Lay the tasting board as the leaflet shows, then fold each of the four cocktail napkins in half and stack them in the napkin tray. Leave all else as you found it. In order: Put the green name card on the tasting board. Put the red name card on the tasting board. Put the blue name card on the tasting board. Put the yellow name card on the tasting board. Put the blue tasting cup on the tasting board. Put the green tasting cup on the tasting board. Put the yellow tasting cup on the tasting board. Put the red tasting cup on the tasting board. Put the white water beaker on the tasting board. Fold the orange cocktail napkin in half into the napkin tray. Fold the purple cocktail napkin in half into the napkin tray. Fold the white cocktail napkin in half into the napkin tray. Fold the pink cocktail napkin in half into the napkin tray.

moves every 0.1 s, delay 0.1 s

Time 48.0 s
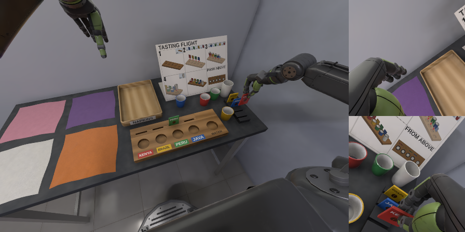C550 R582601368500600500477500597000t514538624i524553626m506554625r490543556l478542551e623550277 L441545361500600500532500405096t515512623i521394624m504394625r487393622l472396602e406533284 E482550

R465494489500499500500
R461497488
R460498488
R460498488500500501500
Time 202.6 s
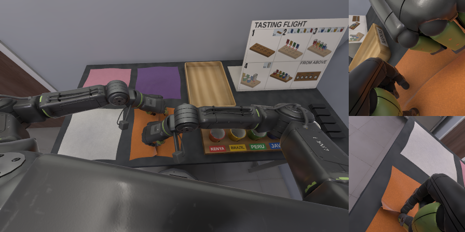C560 R479629290498600500400498501000t515541622i516554624m507545563r490543556l478542551e580585293 L480631328503596526400503502019t514476624i515427626m506457574r490460566l479461560e385576291 E510560

Lt502483497i502516497m500500497r500500497l500500497
Lt503473491i503525492l501500497
Lt504469488i504527489m500500497r500500497l501499497
Lt500514503i498489503m500500502r500500502l500500502
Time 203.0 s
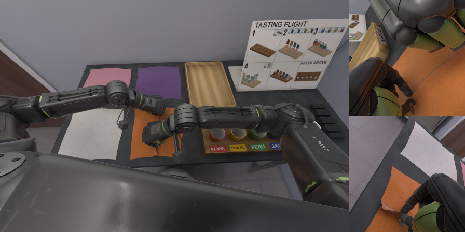C560 R479629290498600500400498501000t515541622i516554624m507545563r490543556l478542551e580585293 L480632328503597526400503502000t516458620i517445621m506457571r490460563l479461557e386576291 E510560

Lt499519505i497486505r500500502l500500502
Lt499521505i497484505
Lt500516503i498491502m500500502r500500502l500500501
Li499498500
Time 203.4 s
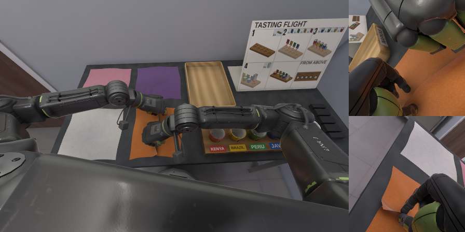C560 R479629290498600500400498501000t515541622i516554624m507545563r490543556l478542551e580585293 L480631328503596526400503502013t514471624i515430626m506457574r490460565l478461559e385576291 E510560

Li500504500r500500501
Lt501505501i501506499
Lt501496500i501509498m500500499
Lt502483496i503518494m500500497r500500497l501500498
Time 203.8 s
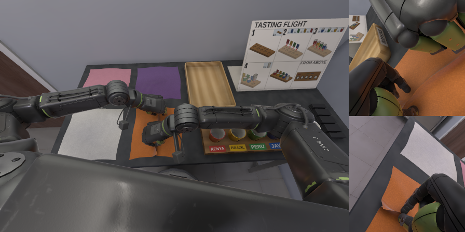C560 R479629290498600500400498501000t515541622i516554624m507545563r490543556l478542551e580585293 L480631328503596526400503502010t514471624i515435625m507457574r490460566l478461559e385576291 E510560

Lt503473491i504525490
Lt504471488i504523489m500500497r500500497l501499497
Lt500510503i498489504m500500502r500500502l500500502
Lt500509503i498488504
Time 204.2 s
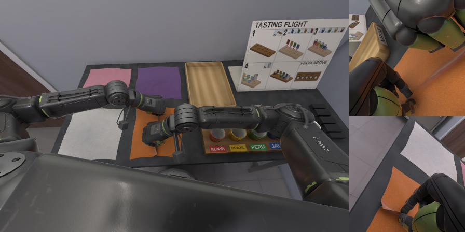C560 R479629290498600500400498501000t515541622i516554624m507545563r490543556l478542551e580585293 L480632328503596526400502502000t516461622i518447622m507457571r490460564l479460557e386576291 E510560

Lt500499500i499498501m500500501r500500501l500500501
Lt500507502i499496501m500499501r500500501l500500501
Lt500500502i500501501
Lt500500502i500500502
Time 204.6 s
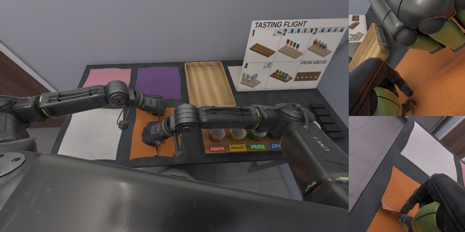C560 R479629290498600500400498501000t515541622i516554624m507545563r490543556l478542551e580585293 L480631328503596526400503502000t515463623i516440625m507456574r490460566l478461560e386576291 E510560

Lt500499501i500503500
Lt500497501i501506500
R501499500 Lt500496500i501507499
Lt500496500
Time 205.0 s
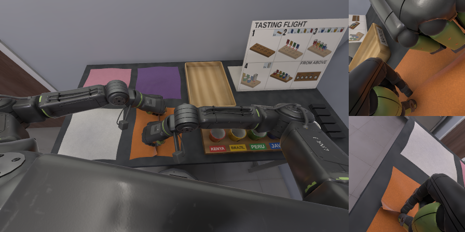C560 R479629290498600500400498501000t515541622i516554624m507545563r490543556l478542551e580585293 L480631328503596526400503502000t515461625i517445626m507456574r490460566l478461560e386576292 E510560

Lt500494500i500505500
Lt500493500
Li501506499
Lt500496499i501508498
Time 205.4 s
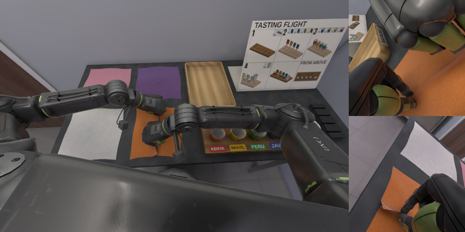C560 R479629290498600500400498501000t515541622i516554624m507545563r490543556l478542551e580585293 L480631328503596526400502502000t515459626i516445627m507456574r490460566l478461560e386576292 E510560

Lt501483495i502514495m500500499r500500499l501500499
Lt503467487i505529487m500501497r500500497l501500497
Lt506454476i509540476m500500497
Lt506454474i509542473m500500497r500500497l501500497
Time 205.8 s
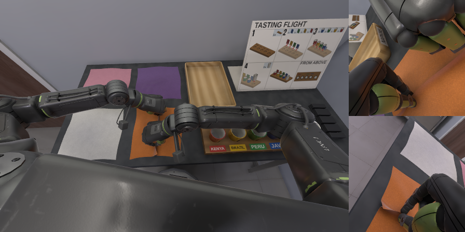C560 R479629290498600500400498501000t515541622i516554624m507545563r490543556l478542551e580585293 L480631328503596526400503502000t515458626i516446626m507456572r490460564l479461557e386576291 E510560

Lm500500497r500500497l501500497
Li509542474m500500497r500500497
Lm500500497r500500497l500500498
Lm500500497r500500497l500500498
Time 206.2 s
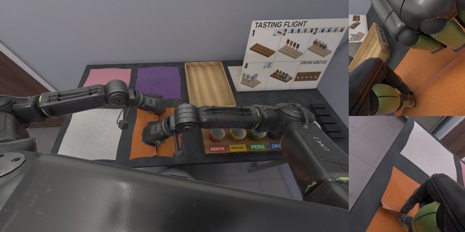C560 R479629290498600500400498501000t515541622i516554624m507545563r490543556l478542551e580585293 L480631328503596527400503502000t515458626i516445626m507455568r490460560l479461554e386576291 E510560

L500502498m500500497l500500498
L500501498m500500497r500499498l500499498
L500499498m500500497
L500498498m500500497r500499499
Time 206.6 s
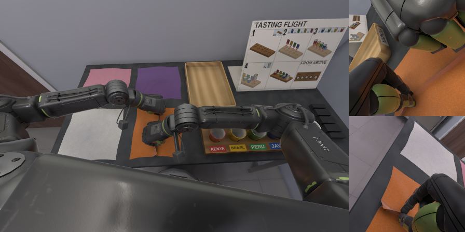C560 R479629290498600500400498501000t515541622i516554624m507545563r490543556l478542551e580585293 L480631328503596526400503502000t515458626i516445626m507455565r490460558l479460552e385576291 E510560

L500496499r500499499l500499499
L500495499
L501494499t505461481i508537480r499499499l500499499
L501494499t503469486i505529486m500499498r499499498l500499499
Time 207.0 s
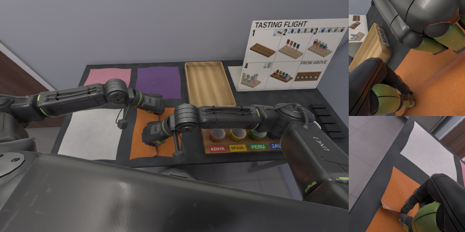C560 R479629290498600500400498501000t515541622i516554624m507545563r490543556l478542551e580585293 L480629328503597526400503502000t515458626i516445626m507455563r490459557l478459551e385575291 E510560

L501495499t502475490i504523490
Lm500500499r500499499
L501498499r500498500
Lt502474490m500500501
Lm500500501r500499500
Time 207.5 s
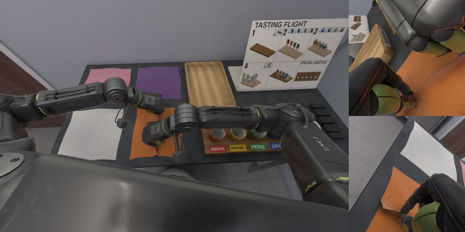C560 R479629290498600500400498501000t515541622i516554624m507545563r490543556l478542551e580585293 L480628328503596526400503502000t515458626i517445626m507455562r490457556l478458550e385575291 E510560

hold
hold
R501495499 L501495499
R501491499 L501490499
R501486499 L500486499
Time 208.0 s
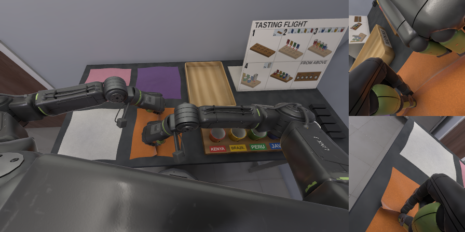C560 R479627290498600500400498501000t515541622i516554624m507545563r490543556l478542551e580584293 L480626328503596526400503502000t515458626i517445626m507455562r490457556l478458550e385574292 E510560

R500483498 L500484499
R500483498 L500483499500500501500
R501483499 L500483499
R501483499500500499500 L501483499
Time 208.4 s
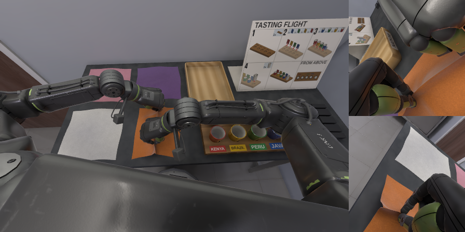C560 R479620290498600500400498501000t515541622i516554624m507545563r490543556l478542551e580580295 L480619328502597526400502502000t515458626i517445626m507455562r490457556l478458550e385571292 E510560

R501482499 L501482499
R501482499 L500483499500499501500
R501483499 L500483499
R500482499 L501483498
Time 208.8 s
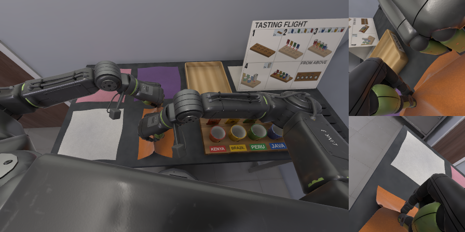C560 R479612290499600500400499501000t515541622i516554624m507545563r490543556l478542551e579576297 L480612328501597526400501501000t515458626i517445626m507455562r490457556l478458550e385569293 E510560

R501482498 L501482499
R501483499500499499500 L501482499
R501483499 L501483499500500501500
R501482499 L500483499
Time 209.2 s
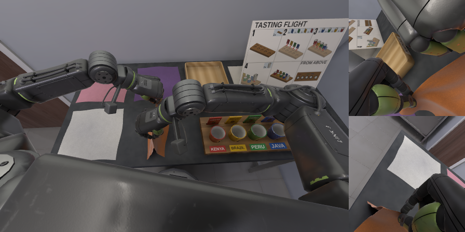C560 R479605290500600500400500500000t515541622i516554624m507545563r490543556l478542551e578571300 L480605328501597526400501501000t515458626i517445626m507455562r490457556l478458550e385566295 E510560

R501483499 L501483499
R501485499 L501485499
R501487499 L501487498
R500490498 L501490499
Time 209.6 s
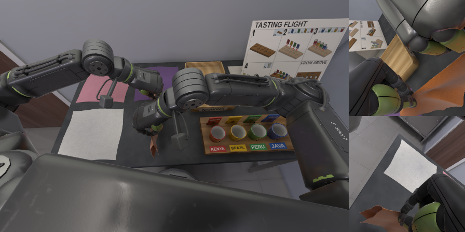C560 R479599290500600500400500500000t515541622i516554624m507545563r490543556l478542551e577568301 L479598328501597526400500501000t515458626i517445626m507455562r490457556l478458550e385564296 E510560

R500492499 L501492499
hold
hold
hold
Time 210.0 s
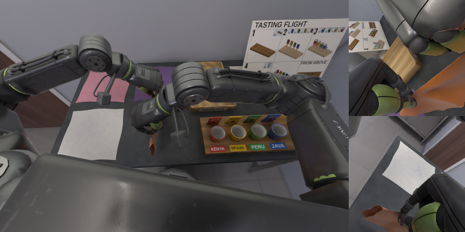C560 R479597290500600500400500500000t515541622i516554624m507545563r490543556l478542551e577567301 L480597328501597526400500501000t515458626i517445626m507455562r490457556l478458550e385564296 E510560

hold
hold
R501500498
hold
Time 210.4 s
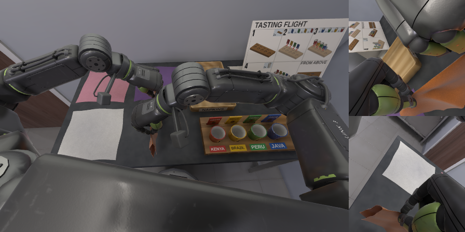C560 R479597290500600500400500500000t515541622i516554624m507545563r490543556l478542551e577567301 L480597328501597526400500501000t515458626i517445626m507455562r490457556l478458550e385564296 E510560

hold
hold
R503499504 L502499504501499501500
R506499511 L505499510
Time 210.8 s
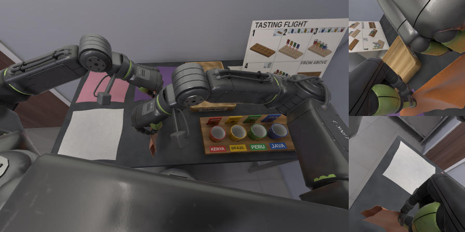C560 R480597290500600500400500500000t515541622i516554624m507545563r490543556l478542551e577567301 L480597329500596526400500500000t515458626i517445626m507455562r490457556l478458550e386564297 E510560

R508500517 L507499516502500500500
R509500520500499500500 L508500520502500500500
R510500521 L509500522503499500500
R510499522 L509499522503499500500e511500511
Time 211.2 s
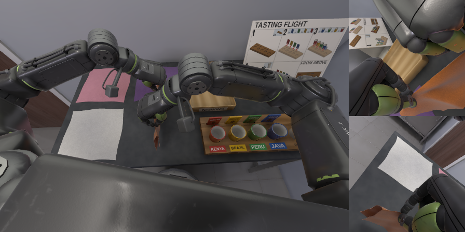C560 R483597299500600500400500500000t515541622i516554624m507545563r490543556l478542551e581567300 L483597338500596529400500500000t515458626i517445626m507455562r490457556l478458550e390566301 E510560

R510499522 L509499521503499500500
R509500521501499500500 L509499521503500500500
R509500521 L509500521503500500500
R510500521 L509499521503499500500
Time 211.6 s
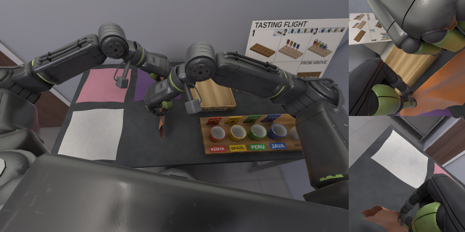C560 R487598309500600500400500499000t515541622i516554624m507545563r490543556l478542551e583567299 L486598348499595533400500499000t515458626i517445626m507455562r490457556l478458550e395566306 E510560

R510500521 L508499521503499500500
R510499521500499500500 L508500521
R509499522 L509500521502499500500
R509500522 L509499521503499500500
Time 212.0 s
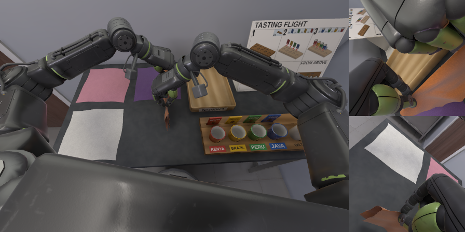C560 R491598320500600500400500498000t515541622i516554624m507545563r490543556l478542551e584567298 L490598358499594535400500498000t515458626i517445626m507455562r490457556l478458550e401567310 E510560

R510500521 L509499521503500500500
R510499520500499500500e498496502 L508500521503500500500
R509499521e497494503 L508500521503499500500
R509500522 L509499521503499500500
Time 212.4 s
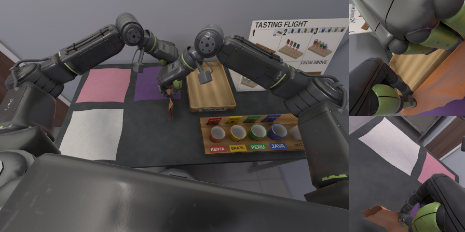C560 R495598330500600500400500497000t515541622i516554624m507545563r490543556l478542551e584565299 L493598368499592539400500497000t515458626i517445626m507455563r490457556l478458550e407568313 E510560

R509500521 L509499521503499500500
R510499521501499500500 L509500522503499500500
R510499521 L509500521503500500500
R509500521 L508499521503500500500
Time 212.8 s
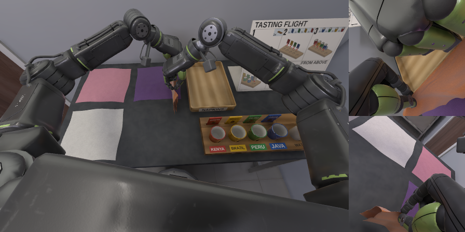C560 R498599340500600500400500496000t515541622i516554624m507545563r490543556l478542551e582565299 L497599378498591542400500496000t515458626i517445626m507455563r490457556l478458550e414568317 E510560

R508500518 L507499519503499500500e514496507
R507499515500499500500 L506499515
R505499511 L505499510502500500500
R504499507 L504498507
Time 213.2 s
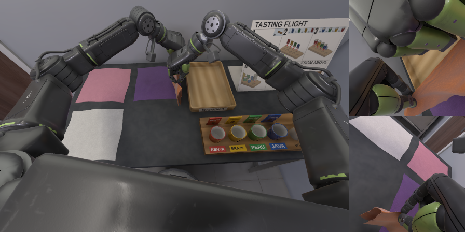C560 R501599347500600500400500495000t515541622i516554624m507545563r490543556l478542551e579564300 L499599386498589545400500495000t515458626i517445626m507455563r490457556l478458550e419566319 E510560

R502499503 L502498503
hold
hold
hold
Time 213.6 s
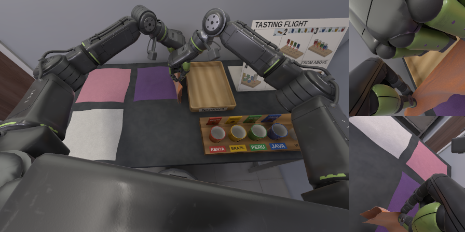C560 R501599349500600500400500495000t515541622i516554624m507545563r490543556l478542551e578564301 L500598387498589545400500495000t515458626i517445626m507455563r490457556l478458550e420566319 E510560

hold
hold
hold
hold
hold
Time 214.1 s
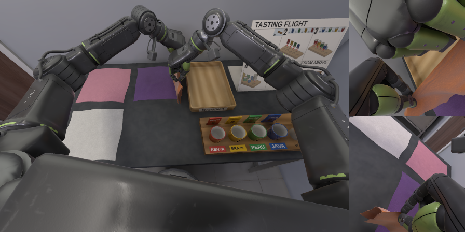C560 R502599349500600500400500495000t515541622i516554624m507545563r490543556l478542551e578564301 L500599387498589545400500495000t515458626i517445626m507455563r490457556l478458550e420566319 E510560

R504500498 L504499499
R508500499 L508500499
R512501499 L512501500
R514501499 L514502500
R515502499 L515502499
